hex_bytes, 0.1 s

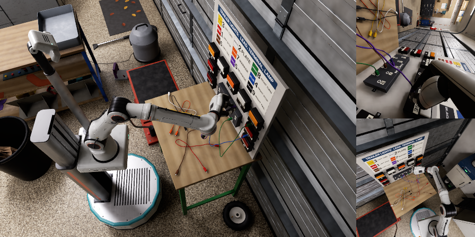R 235 1211 825, 82 49 30, -34 1 94, 0, tips 22 51 176, 23 81 178, 9 64 89, -14 61 79, -31 60 72. Base. Camera 1564, -5 85 53, 100 5 0

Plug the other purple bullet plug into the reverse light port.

7ED7FD82880C816808FFF800800800800800800800800800800800800800800800800800800
